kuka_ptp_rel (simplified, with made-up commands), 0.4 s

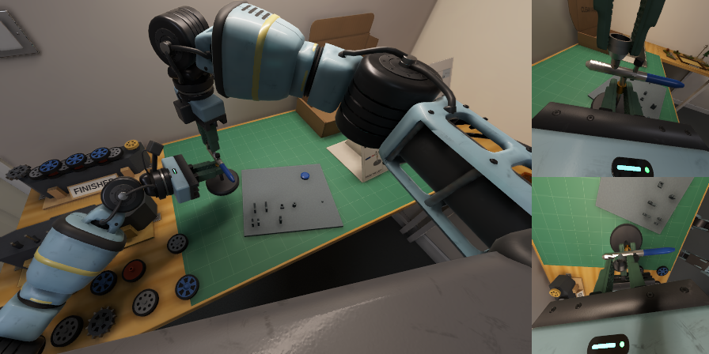R joints 117 -1 -84 61 -89 97 -57, 554 39 1032, 0 0 -100, -87 -49 0, 24. L joints 53 30 -37 104 -96 40 -39, 539 33 961, 38 -90 -22, -92 -39 1, 13. Torso joints 437. Base. Head -11 50. Camera 172 -15 1344, 62 -13 -77, -20 -98 0

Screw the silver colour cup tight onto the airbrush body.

R: PTP_REL {A1 0.10, A2 -0.20, A3 -0.20, A4 -0.56, A5 0.27, A6 0.01, A7 46.73}
R: GRIP(21.6)
L: GRIP(0.4)
